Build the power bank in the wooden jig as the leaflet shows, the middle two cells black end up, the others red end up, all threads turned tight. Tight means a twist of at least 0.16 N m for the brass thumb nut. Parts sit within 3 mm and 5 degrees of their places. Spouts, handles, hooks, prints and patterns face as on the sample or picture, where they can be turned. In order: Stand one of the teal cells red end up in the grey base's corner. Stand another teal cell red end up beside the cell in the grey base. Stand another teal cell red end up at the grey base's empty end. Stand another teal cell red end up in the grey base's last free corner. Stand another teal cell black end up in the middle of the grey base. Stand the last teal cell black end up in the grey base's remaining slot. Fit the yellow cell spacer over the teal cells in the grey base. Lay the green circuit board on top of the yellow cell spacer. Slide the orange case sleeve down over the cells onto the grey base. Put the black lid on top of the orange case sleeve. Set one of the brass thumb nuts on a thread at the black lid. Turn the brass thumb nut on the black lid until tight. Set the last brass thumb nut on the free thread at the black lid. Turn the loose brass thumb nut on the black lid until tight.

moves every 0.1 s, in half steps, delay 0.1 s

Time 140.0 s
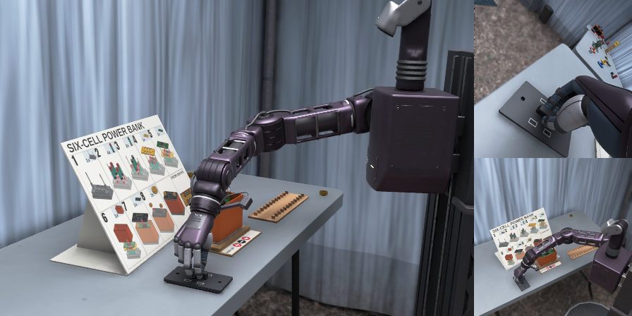C514 R484620503500600500462500408007t512528604i520548605m505548605r492534553l482533548e520564584

Rr500500498l501500498
Rr500500498
Rr500500498l500500498
hold
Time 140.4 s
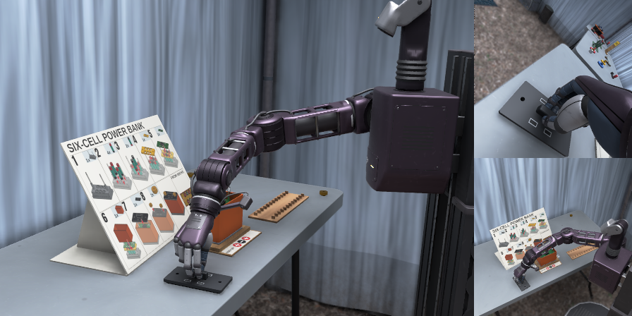C514 R484620503500600500461500408007t512528604i520547605m506548605r492534551l483533546e520564584

R502496499r500500498l500500498
R502480499e500506504
R502460499e499502509
R501440504500502500500r499501499l500501499e494482513
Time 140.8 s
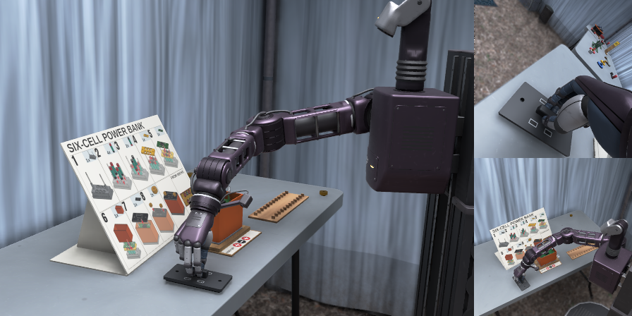C514 R484617503500600500462500408007t512528604i520547605m506548605r492533549l482533544e520564584

R503424507500506500500
R504418516500510500500
R506418521500516500500
R506426532500524500500r500501499l500501499
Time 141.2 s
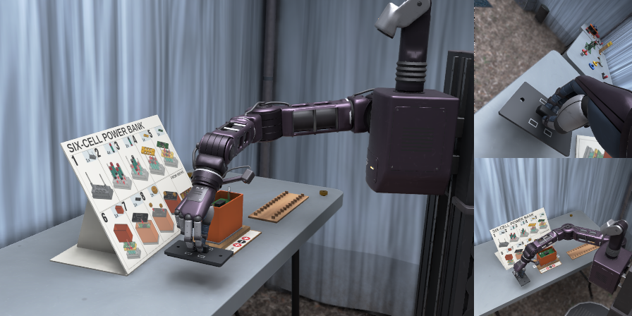C514 R484603506500600500456500410007t512528604i520547605m506548605r491534548l482534543e518556589

R509430540500532500500
R510440548500538500500
R511450551500540500500
R510464554500542500500e503458542
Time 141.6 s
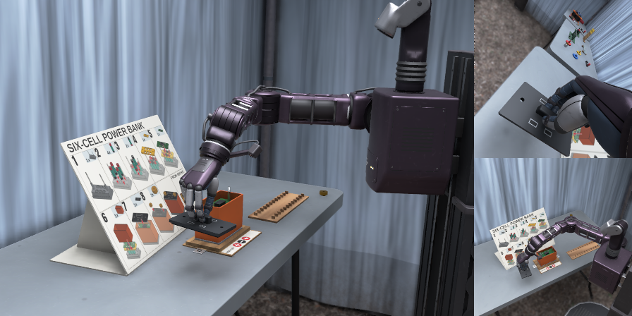C514 R485592513500600500439500421007t512528604i520547605m506548605r492535547l482535542e518549595

R509472552500542500500
R511478551502544499500
R510482550501544497500e506466528
R510488550500544500500e507470529
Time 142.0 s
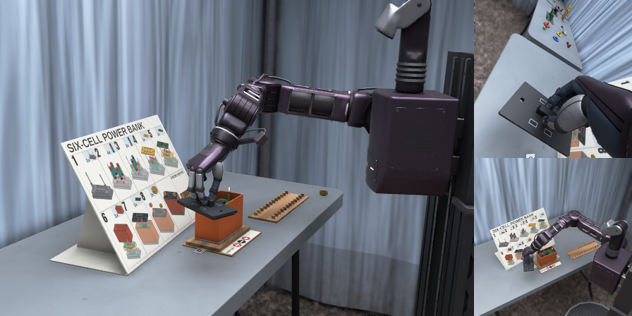C514 R487587523500600500419500441007t512528604i520547605m506548605r492535547l482535542e518543603

R510492550500544500500e509462522
R510494550500544500500e511454517
R510494550502542499500e515438511
R510494548502542499500t504518493i498490496r500501500e519432504
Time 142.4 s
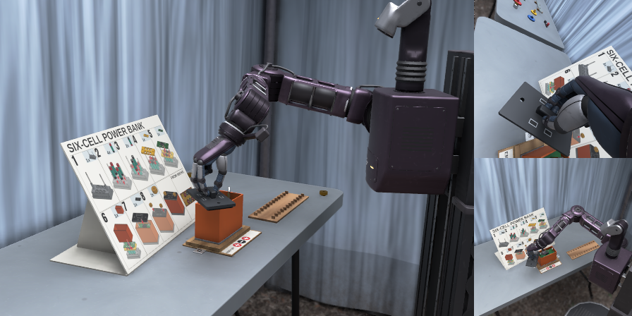C514 R488586533500600499406499466007t512528604i520547605m506548605r492535547l482535542e520535608

R510494550502544499500e522432500
R510494550500544500500e523434498
R510494550500544500500e526434494
R510494550500544500500e524442491
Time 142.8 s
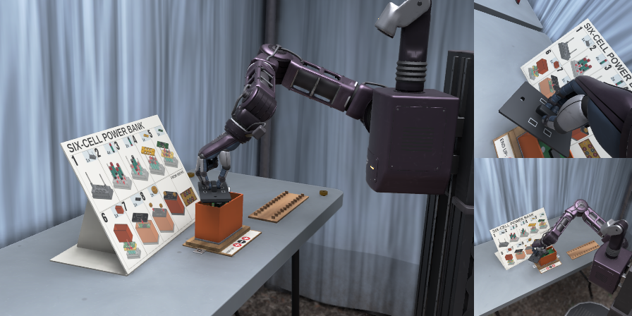C514 R490585544500600500400500498007t513528604i520548605m506548605r492536547l482535542e525520609

R510496550502544499500e523450493
R511494551502542499500e521458494
R510496554500542500500e519466499
R510496554500542500500e521466498
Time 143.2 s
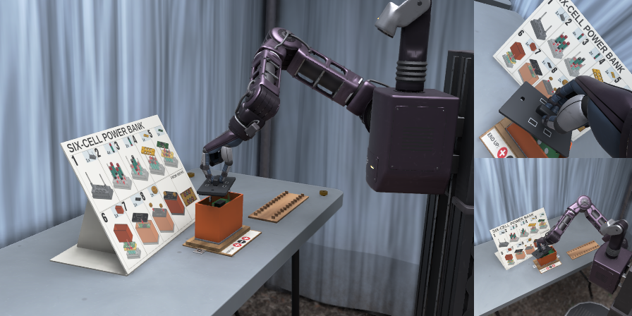C514 R491585554500600500403500526007t513528604i520548605m506548605r492536547l482535542e529511608

R510498554500542500500e518470497
R509510540502532499500
R506520526502522499500
R504520511
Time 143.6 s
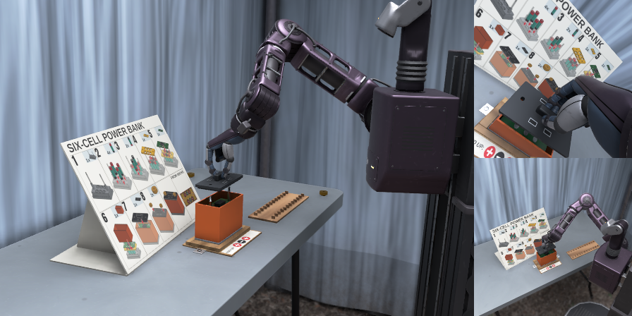C514 R492586563500600500412500547007t513528604i520548605m506548605r492536547l482535542e531509608

hold
R502500499
hold
hold
R502504499499498503500
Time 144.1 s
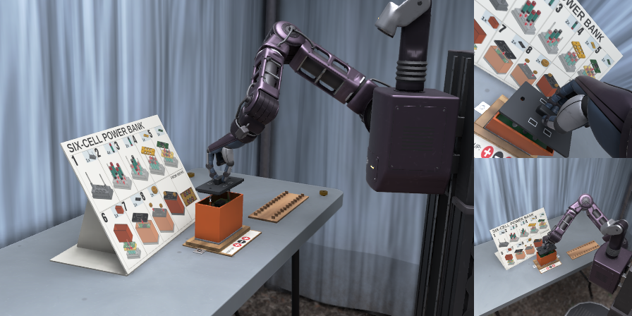C514 R492588563500600500412500548007t513528604i520548605m506548605r492536547l482535542e530509608

R504512499498496505500
R504514499
R503512497499498503500
R501510497t502517494i498489496m499493497
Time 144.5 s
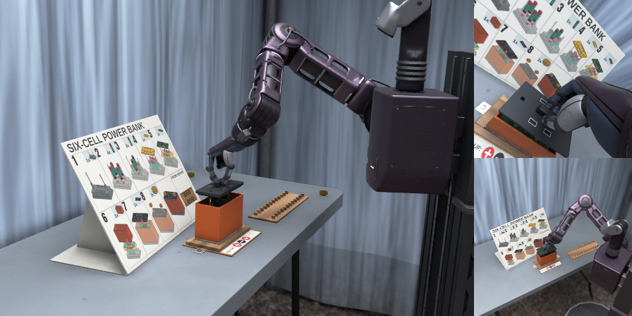C514 R493590563498600499411499546007t513528604i520548605m506548605r492536547l482535542e530510608

R503510497
hold
hold
R502498499
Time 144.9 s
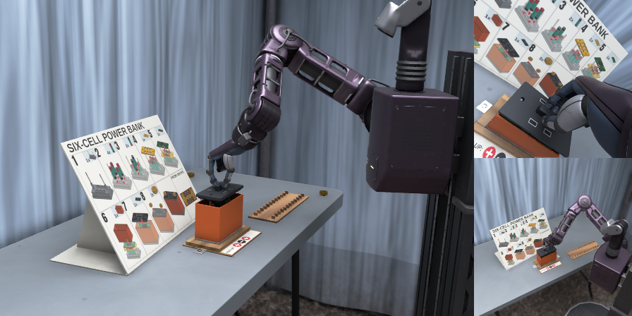C514 R493592563498600499411499546007t513528604i520547606m506548605r492536547l482535542e529511608

hold
hold
R501504497
R501510497
R501514497500502500500
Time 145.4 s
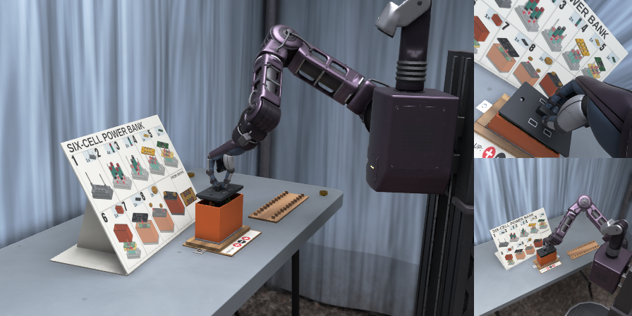C514 R493593563498600499411498546007t513528604i520547606m506548605r492536547l482535542e529512608

R502514499
hold
hold
hold
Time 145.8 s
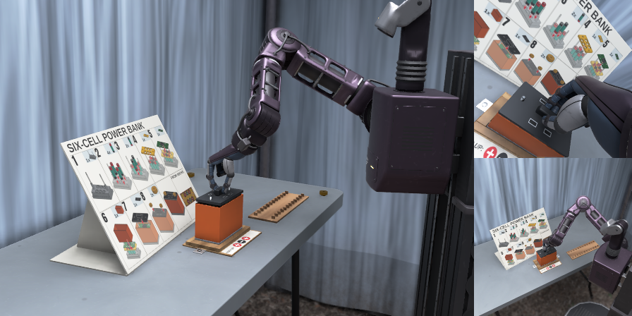C514 R493595563498600499412499547007t513528604i520547606m506548605r492536547l482535542e528513608

R501504497
R501508497
R501508497
hold
